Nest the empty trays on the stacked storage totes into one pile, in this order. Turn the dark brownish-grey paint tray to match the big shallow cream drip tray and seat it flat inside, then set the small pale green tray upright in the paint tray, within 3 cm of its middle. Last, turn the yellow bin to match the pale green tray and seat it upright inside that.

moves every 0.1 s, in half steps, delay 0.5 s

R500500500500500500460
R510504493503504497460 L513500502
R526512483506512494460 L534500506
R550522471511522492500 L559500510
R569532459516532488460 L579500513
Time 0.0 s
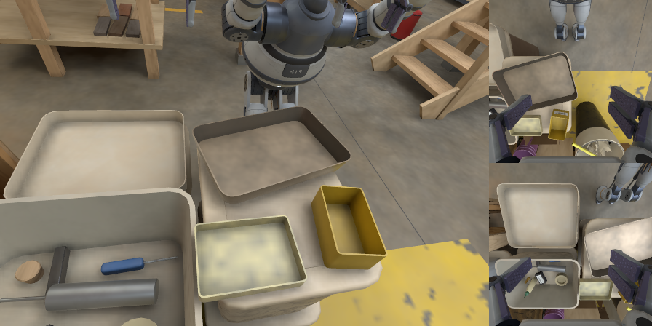C547 R463545381500600500598500519120e515514416 L571543403500600500598500519120e622514437

R581542452523540483460e493514484 L583500514e570512518
R587548449530546482461e473498495 L576500515e563514517
R588548453533548482500e455492499 L559500512e548512515
R587550458534548484500e441500493 L545498509e532508513
R581552463536548488500e432512485 L527500505
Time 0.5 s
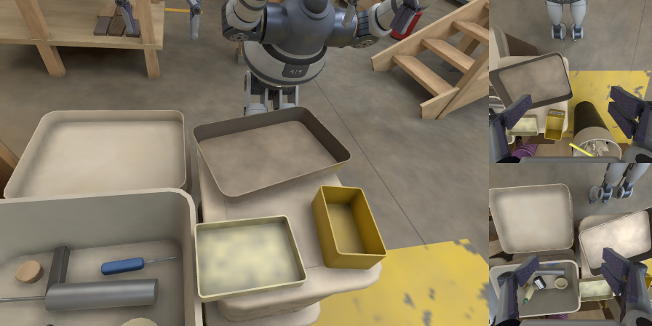C547 R472549376506600507600494505079e516518412 L582543405500600500598500519120e632514440

R577552467537548492500e431526478 L513498502
R575554472537548498500e450540471 L503500500
R578558474534548503500e478546466
R582568476528548515500e517538472
R591578476521546527500
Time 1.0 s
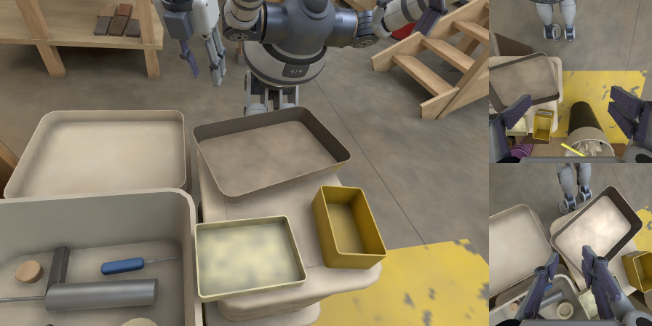C547 R493562365525592530592488462040e505520409 L596543408499600500598501519120e644517443

R597580473506538538500
R598574469491528548500
R593564466478520552500
R584554466471512550500
R576544466470506546500
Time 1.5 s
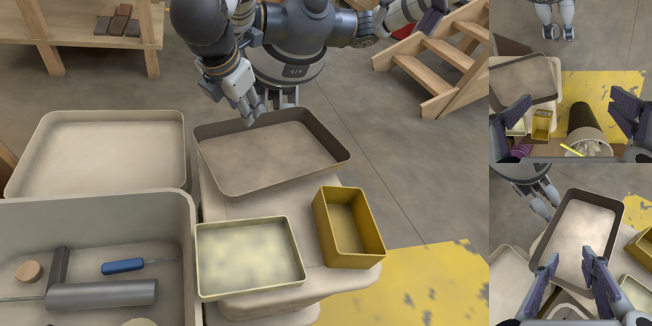C547 R513578359531585542569510428040e504530402 L596543408500600500598500519120e644517443

R567536469471502542500
R554528473475502535500e555530511
R546522475478500529500e534528506
R533516479483500522500
R524512485487500515500
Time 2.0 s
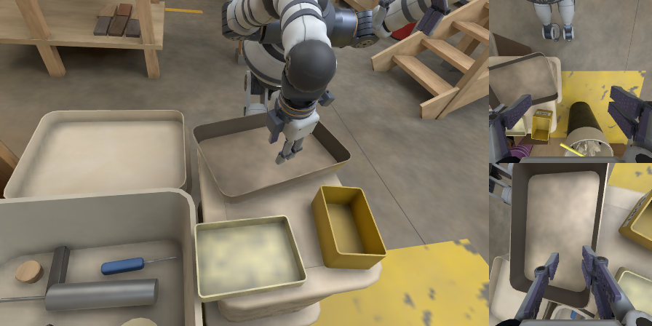C547 R536594351498597525549522416040e529534404 L596543408500600500598500519120e644517443

R516506490491498508500
hold
R501500499499500501500
hold
hold
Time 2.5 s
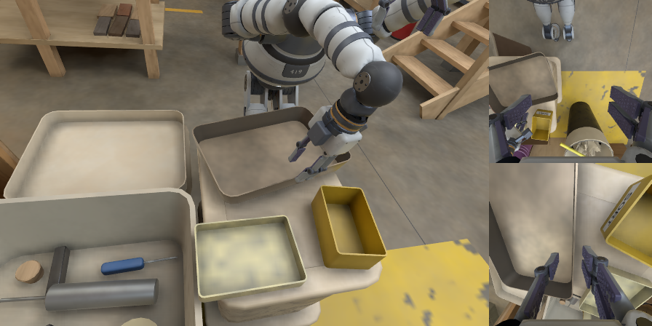C547 R546599346475596509543519412040e539542405 L596543408500600500598500519120e644517443

R499514504e499490504
R498530507e499488504
R497544511e500488503
R498550513503500500500e497496500
R498548513e496496501
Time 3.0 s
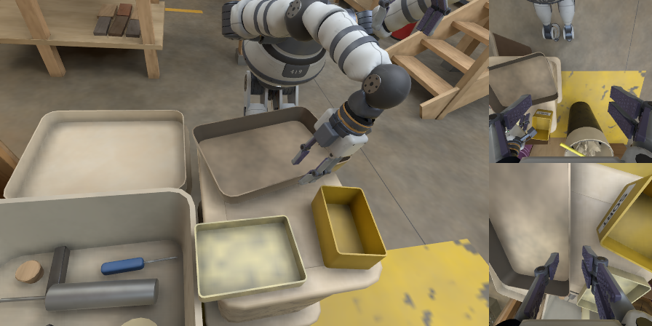C547 R547599346473596507543518412040e540543405 L596543408500600500598500519120e644517443

R498542510e494496500
R497536508e496498499
R498524507e496496499
R500514503
hold
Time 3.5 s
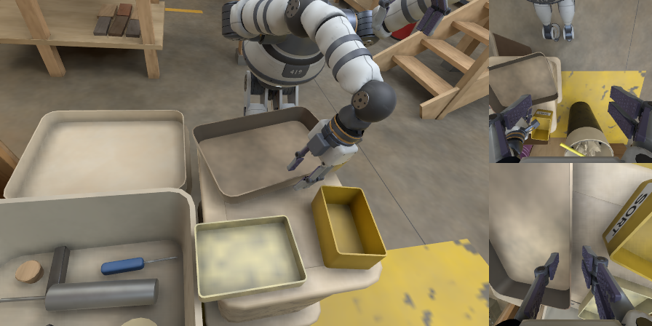C547 R546609348473596508543519412040e539541406 L596543408500600500598500519120e644517443

hold
R500500500500500500460
hold
hold
hold
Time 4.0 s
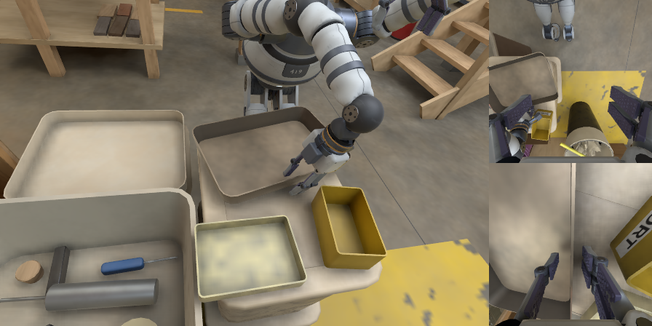C547 R546615350473596508543519412040e538541405 L596543408500600500598500519120e644517443

hold
hold
R500496500
R500484500501500501500
R500468500e486490497
R499454501504500501500e479490493
